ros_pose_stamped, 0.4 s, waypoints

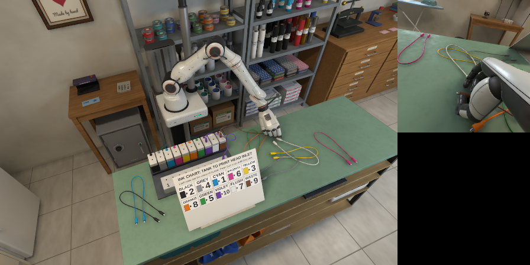R 473 559 853, 12 39 -91, 96 -29 0, 9, tips 25 44 155, 25 89 157, 9 61 106, -14 57 94, -30 56 85. Base. Camera 1248 -220 1960, -66 20 -73, 36 93 -7
pose: {position: {x: 0.4734, y: 0.5588, z: 0.8533}, orientation: {x: -0.783, y: -0.584, z: -0.171, w: 0.125}}
gripper: {position: 0.0095}
thumb: {thumb_x: 0.0246, thumb_y: 0.0444, thumb_z: 0.1545}
index: {index_x: 0.0252, index_y: 0.0889, index_z: 0.1567}
middle: {middle_x: 0.0088, middle_y: 0.0614, middle_z: 0.1057}
ring: {ring_x: -0.0143, ring_y: 0.0572, ring_z: 0.0939}
little: {little_x: -0.0304, little_y: 0.0557, little_z: 0.0850}
base: {forward: 0.0000, left: 0.0000, turn_left: 0.000}

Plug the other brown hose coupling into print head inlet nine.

pose: {position: {x: 0.4669, y: 0.5605, z: 0.8498}, orientation: {x: -0.784, y: -0.584, z: -0.172, w: 0.124}}
gripper: {position: 0.0098}
thumb: {thumb_x: 0.0245, thumb_y: 0.0440, thumb_z: 0.1543}
index: {index_x: 0.0249, index_y: 0.0886, index_z: 0.1566}
middle: {middle_x: 0.0088, middle_y: 0.0614, middle_z: 0.1058}
ring: {ring_x: -0.0147, ring_y: 0.0572, ring_z: 0.0938}
little: {little_x: -0.0299, little_y: 0.0553, little_z: 0.0848}
